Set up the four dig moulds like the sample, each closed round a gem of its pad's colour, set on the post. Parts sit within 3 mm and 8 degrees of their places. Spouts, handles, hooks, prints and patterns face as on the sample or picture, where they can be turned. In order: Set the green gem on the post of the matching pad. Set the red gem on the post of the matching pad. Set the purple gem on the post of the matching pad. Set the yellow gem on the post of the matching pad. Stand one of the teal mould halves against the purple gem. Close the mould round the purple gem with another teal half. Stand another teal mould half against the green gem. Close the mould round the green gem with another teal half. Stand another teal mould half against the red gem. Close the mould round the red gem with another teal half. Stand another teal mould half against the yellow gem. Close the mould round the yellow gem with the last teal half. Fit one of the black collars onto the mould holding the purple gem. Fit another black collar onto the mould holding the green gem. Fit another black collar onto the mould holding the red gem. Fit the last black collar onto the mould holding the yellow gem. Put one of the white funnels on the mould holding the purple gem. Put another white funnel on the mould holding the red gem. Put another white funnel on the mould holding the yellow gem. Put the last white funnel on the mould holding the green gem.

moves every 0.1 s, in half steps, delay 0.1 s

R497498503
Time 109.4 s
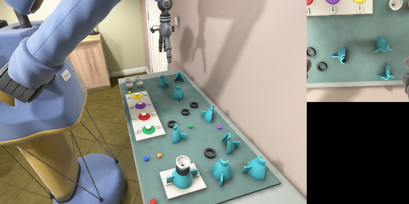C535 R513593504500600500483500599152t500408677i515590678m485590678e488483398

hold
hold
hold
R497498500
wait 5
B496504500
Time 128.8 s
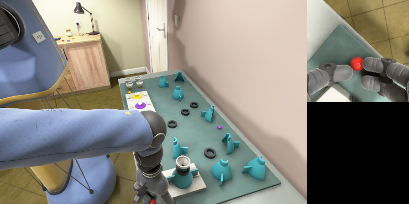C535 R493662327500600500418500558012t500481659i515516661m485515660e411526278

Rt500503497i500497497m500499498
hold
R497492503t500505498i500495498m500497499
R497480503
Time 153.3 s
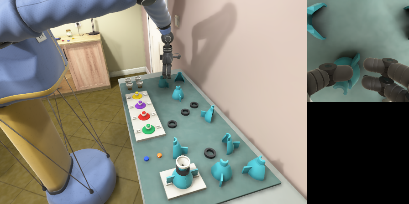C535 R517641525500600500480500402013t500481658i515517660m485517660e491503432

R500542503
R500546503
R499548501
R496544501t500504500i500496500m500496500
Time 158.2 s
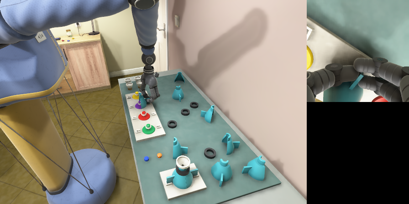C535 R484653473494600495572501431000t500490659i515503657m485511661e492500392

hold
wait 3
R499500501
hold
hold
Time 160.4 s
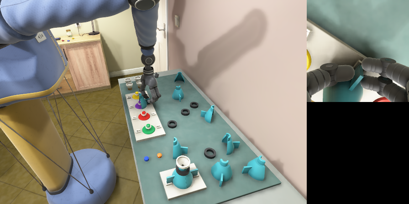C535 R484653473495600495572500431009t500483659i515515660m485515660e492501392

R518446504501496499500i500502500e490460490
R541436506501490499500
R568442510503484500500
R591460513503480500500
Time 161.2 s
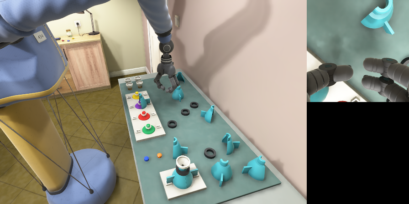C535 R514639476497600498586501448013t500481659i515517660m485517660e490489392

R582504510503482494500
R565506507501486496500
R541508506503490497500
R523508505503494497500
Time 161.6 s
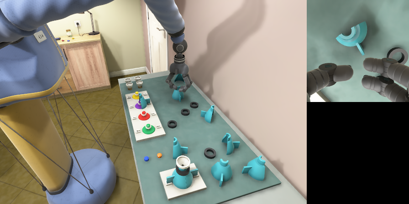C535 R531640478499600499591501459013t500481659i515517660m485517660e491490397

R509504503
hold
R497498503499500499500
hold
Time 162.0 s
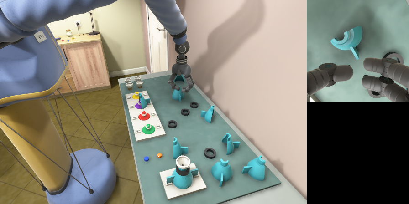C535 R533642478500600500592500461013t500481659i515517660m485517660e491492398

R497500500
R497510500
R496524501
R494538503
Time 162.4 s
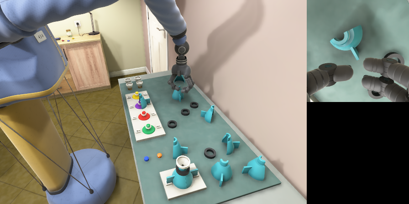C535 R533643478500600500592500461013t500481659i515517660m485517660e491492398

R494546503
R494548503
R496544501t500505500i500496500m500496500
R499532501t500506500i500495500m500495500
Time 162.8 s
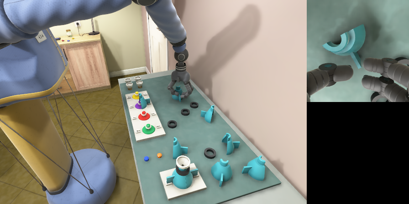C535 R532654479500600500592500461013t500481659i515517660m485517660e493499400

R499520501i500495500m500495500
R496510501t500504500i500495500m500495500
Rt500504500i500495500m500495500
Rt500504500i500495500m500495500
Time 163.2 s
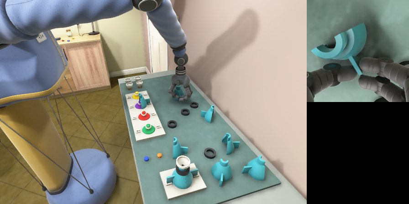C535 R532658478500600500592500461001t500488659i515511660m485511660e493503401

Rt500500499i500499499m500499499
Rt500504496i500496497m500497498
Rt500507494i500493495m500495496
R499494501t500509494i500492495m500494496
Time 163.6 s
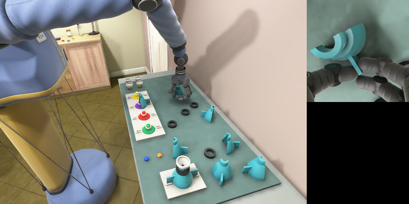C535 R532658479500600500592500461000t500489658i515510660m485507659e493503401

R499480501t500509494i500491495m500495497
R499460501i500490495m500497499
R497434500
R497416500t500509494
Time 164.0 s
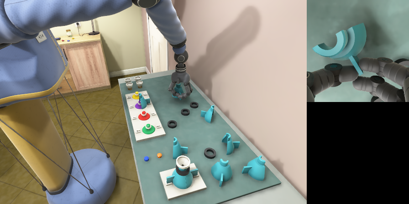C535 R532653479500600500592500461000t500489658i515511660m485503657e493500400

R497406500m500498499
R490406499499504501500e484442490
R465416496499518501500
R433430491499534499500
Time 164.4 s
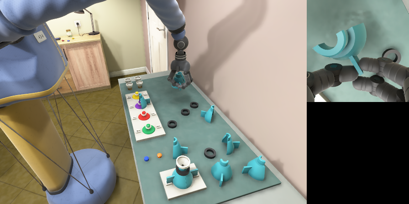C535 R531634478500600500591500459000t500489658i515511660m485503657e490488397

R401460482499550499500
R382484478499560499500
R372498477499566499500e496508458
R371500478497568500500
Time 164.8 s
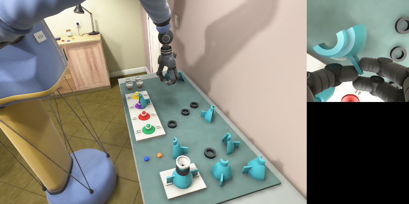C535 R510626474502600499569498428000t500489658i515511660m485503657e487483386

R370500480500568500500
R369500477499568499500e500516472
R368500475499566499500e501512484
R368500478499566499500e504514493
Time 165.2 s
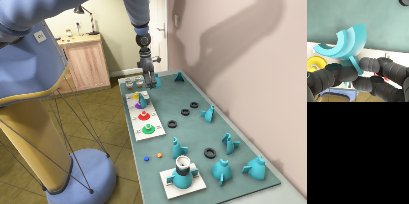C535 R483626469503600498526497404000t500489658i515511660m485503657e486484379

R372504480500564500500e504516501
R384516479500560500500e507520513
R411540486500548500500
R439564491500532500500
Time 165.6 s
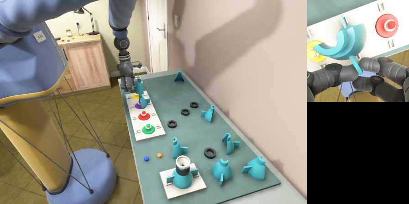C535 R458628464504600497481498402000t500489658i515511660m485503657e487486380

R469578495500516500500
R490574499
R499554501t500509495i500489494e509546508
R497534500
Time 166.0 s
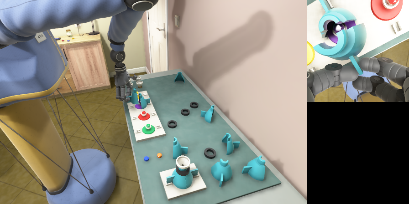C535 R452644463503600497471498404000t500489658i515511660m485503657e491500385

R496514501
hold
hold
hold
hold
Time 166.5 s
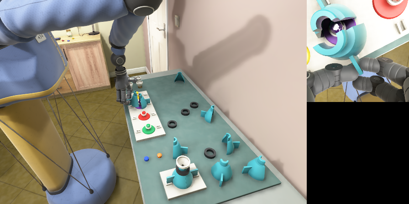C535 R452647463503600497471498404000t500490659i515511660m485503657e492504386

hold
R499496501
hold
R497496503
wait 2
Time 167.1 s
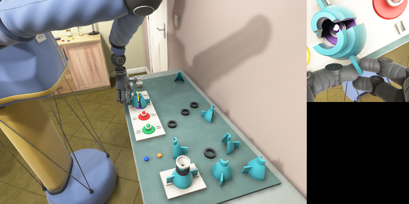C535 R452647463503600497471498404000t500490659i515511660m485503657e492503386

R506500506500502497500
R510504510503504494500
R512506511503504494500
R510506510504502496500
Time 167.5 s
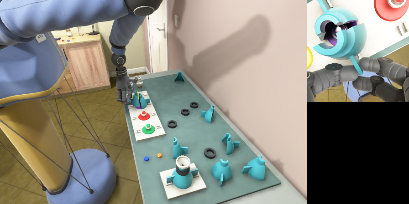C535 R454647464505600497470499405000t500490659i515511660m485503657e492504387

R509506508504502496500i500488493m500497499
R504508504501500496500
R500510503500500497500
R499512501
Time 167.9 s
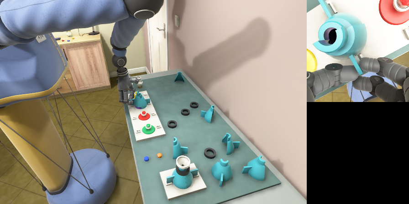C535 R456649465508600499469502405000t500490659i515511660m485502657e492506386

R499514501499500504500
R499512501499500507500
R499506501
R499502501
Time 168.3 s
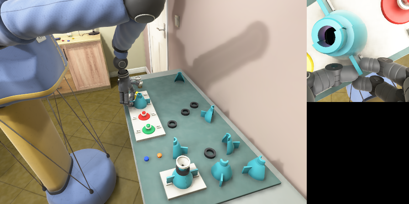C535 R456653465505600499469500405000t500490659i515511660m485502657e493509386

hold
R500500503499500501500
hold
hold
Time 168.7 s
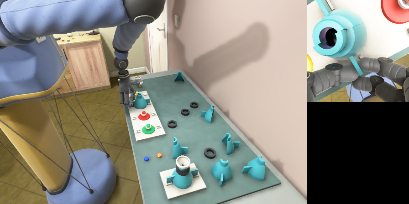C535 R456653465505600499469500405000t500490659i515511660m485502657e493509386

Rt500507497i500490495m500498499
Rt500502499i500496499m500499500
Rt500499500i500501500m500501500
Rt500498500i500502500m500502500
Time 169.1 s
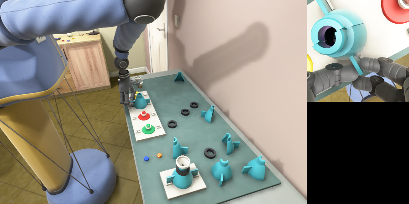C535 R456653465504600498469500405000t500490659i515511661m485503658e493509386

Rt500496500i500504500m500504500
R496498501t500495500i500505500m500505500
Rm500509501
Ri500501500m500508502
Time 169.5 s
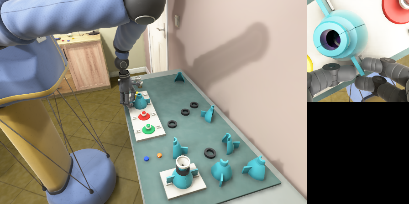C535 R456653466504600498469500405003t500485659i515515661m485507657e493509386

Rm500506502
hold
Rm500502501
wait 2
R497480500t500498499i500501499m500503500
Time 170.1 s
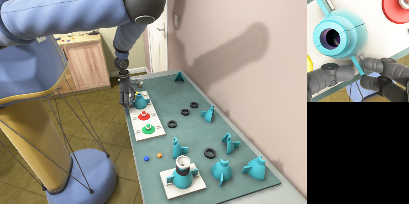C535 R456653466504600498469500405009t500484659i515516661m485514660e493509386

R497460500t500498499
R501434499t500498500m500502500e488446480
R506418491500502500500i500501500e482432466
R526424464500510500500e473440430
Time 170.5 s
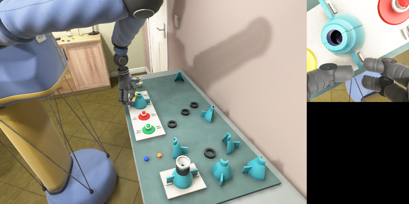C535 R456646465504600498469500405012t500482658i515517660m485517660e492503384

R551444433500516500500e466460386
R571470410501522501500e457482364
R579490398501524501500e452502362
R580498397501524501500e448508372
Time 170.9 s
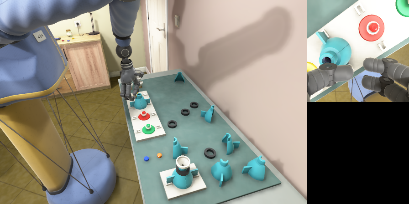C535 R466634452504600499459501409013t500482659i515517660m485517660e485493364

R580498400500524500500
R579498401500524500500
R580496400500526500500e446512403
R580496397500526500500e445522405
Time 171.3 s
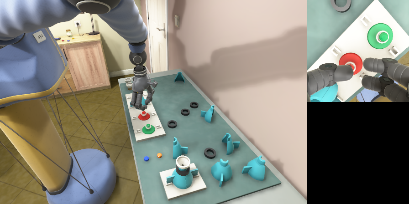C535 R483634430502600499443501418013t500482659i515517660m485517660e473495338

R579498398500524500500e448546410
R577500397500524500500
R580498397499524499500
R580496400499524499500
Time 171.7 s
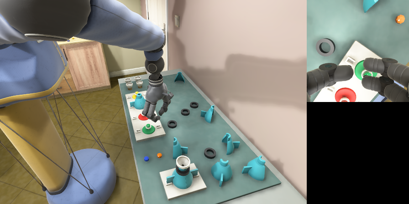C535 R501634408501600500429501429013t500482659i515517660m485517660e462501319

R580496400499524499500e468510461
R579496398499526499500e474508469
R580496400499526499500e481506479
R580498400499524499500e488510486
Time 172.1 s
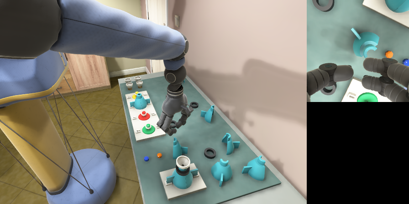C535 R518634386501600500417500444013t500482659i515517660m485517660e455503310

R582496398499524499500e494510492
R580494397500524500500e499512496
R579496398499524499500e507514504
R578498402499524499500e516514512
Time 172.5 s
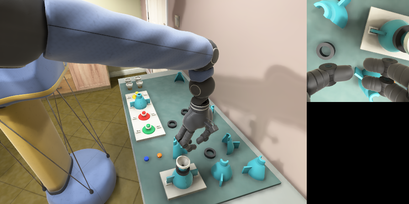C535 R536634363499600500409500459013t500482659i515517660m485517660e453504308

R573500410499522499500
R561512428499518499500e520534517
R544524448499514499500e521548515
R525528471499508499500e517536514
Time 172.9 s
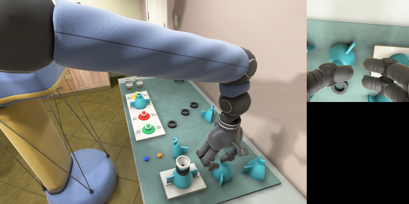C535 R551636343499600501403499474013t500482659i515517660m485517660e456508311

R510522490
R500514500
hold
hold
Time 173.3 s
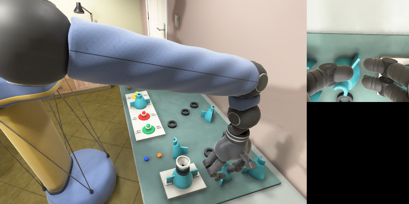C535 R555642339499600501402499478013t500482659i515517660m485517660e458513312

hold
R497510503499502499500
R497526503
R496540501
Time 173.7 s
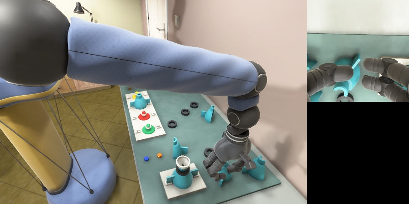C535 R555642339500600500402500478013t500482659i515517660m485517660e458513312

R499544501
R499546501
R497542503t500505500i500496500m500496500
R496532501500502497500i500495500m500495500
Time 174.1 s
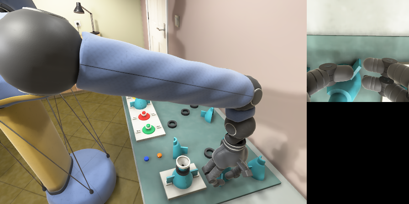C535 R555652339499600500402499479013t500482659i515517660m485517660e460518313

R497520503t500505500
R497508500t500504500i500495500m500495500
R499500501500500500500t500503500i500495500m500495500
Rt500504500i500495500m500495500
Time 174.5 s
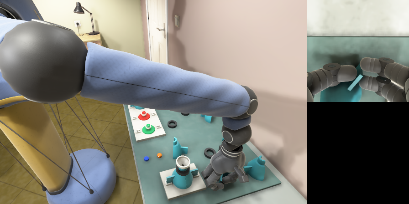C535 R555658339500600500402500480002t500487659i515512660m485512660e460521314

Rt500499500i500500499m500500499
Rt500503497i500499498m500497497
Rt500506495i500496497m500494496
R497492503t500509494i500494497m500492496
